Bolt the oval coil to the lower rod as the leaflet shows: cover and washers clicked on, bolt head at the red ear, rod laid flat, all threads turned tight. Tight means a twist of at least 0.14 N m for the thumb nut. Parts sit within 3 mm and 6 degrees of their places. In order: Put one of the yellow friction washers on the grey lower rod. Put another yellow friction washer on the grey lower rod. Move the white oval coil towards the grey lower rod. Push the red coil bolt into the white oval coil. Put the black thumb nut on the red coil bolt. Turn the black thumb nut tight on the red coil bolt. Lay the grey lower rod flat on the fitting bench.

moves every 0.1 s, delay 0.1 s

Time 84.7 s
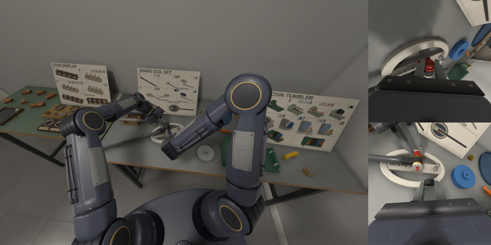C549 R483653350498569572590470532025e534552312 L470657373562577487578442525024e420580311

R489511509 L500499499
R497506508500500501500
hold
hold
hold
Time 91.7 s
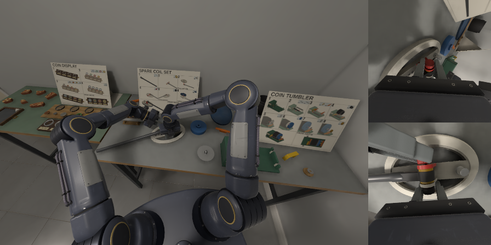C550 R475665358489599510595508530029e544567328 L471657373581558493558421519024e408587309

R496475498
R488492496
R488514496
R494529497
R504524500
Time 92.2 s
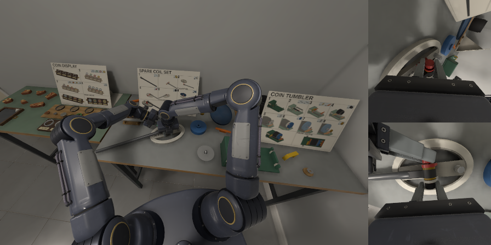C550 R473661358489599511595507530029e545565327 L470657373581558493559421518024e408587309

R512508502
R513485503
R507470501
R496474498e504495495
R488490496
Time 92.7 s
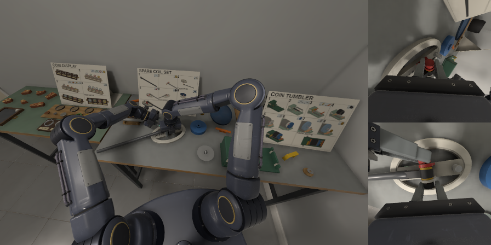C550 R476658358489599511595508530029e547565326 L470657373581558493558421519024e408587309

R488514496
R493529497
R504525499
R512508502
R513485503
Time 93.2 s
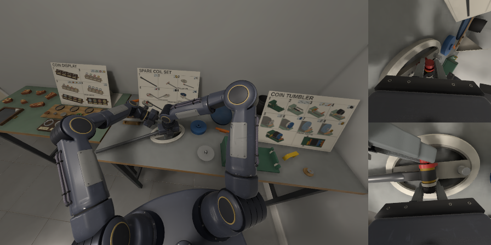C550 R474666358489599510595507530029e544568329 L470657373581558493558421518024e408587309

R507470502
R496475498
R488490496
R488514495
R494529497e490515513
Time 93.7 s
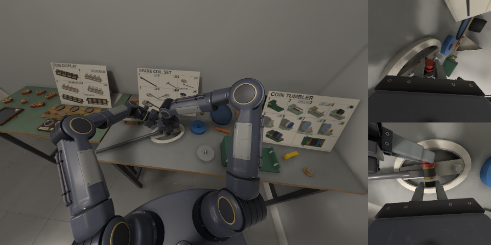C550 R473658358489599511595507530029e545564326 L470657373581558493559421518024e408587309

R504524500
R512508502
R512485502
R506470501
R496475499
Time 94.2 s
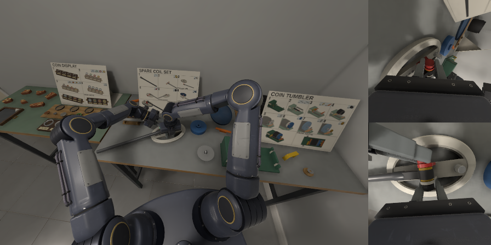C550 R476661358489599510595508530029e546567328 L471657373581558493558421519024e408587309

R488491496
R488514495
R493529496
R504525499
R512509502
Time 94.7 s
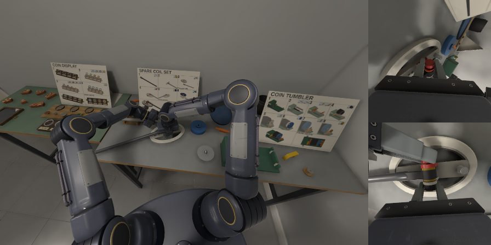C550 R472665357489599510595507530029e543566328 L470657373581558493559421518024e408587309

R513484503e515497497
R507470502
R496475499
R487491496
R487514495
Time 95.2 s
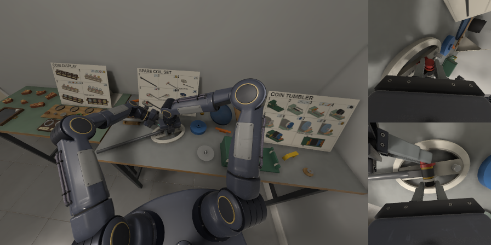C550 R474657358489599511595507530029e547565326 L470657373581558493558421518024e408587309

R494529497
R504525500
R512508502
R513485502
R507469501
